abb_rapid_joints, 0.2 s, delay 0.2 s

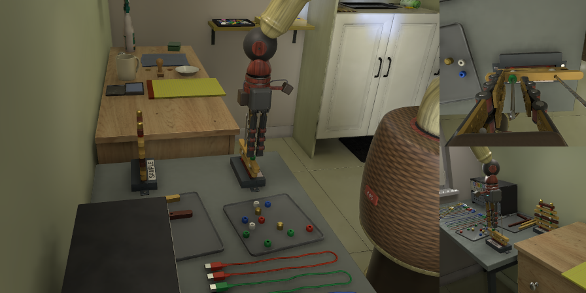R joints 16 11 40 100 0 30 -20, 498 -135 895, -1 0 -100, 7 -100 0, 26. Torso joints 252. Base. Camera 735 781 1384, -14 -88 -46, -99 14 3
MoveAbsJ [16.3,11.1,39.6,99.5,0.3,30.0,-20.4], vmax, fine, tool0;
g_MoveTo 25.6;
Set_torso [252.2];
Set_base [0.0,0.0,0.0];

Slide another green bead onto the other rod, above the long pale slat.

MoveAbsJ [16.1,4.3,34.7,101.5,0.3,39.8,-20.0], vmax, fine, tool0;
Set_base [0.1,0.0,0.0];
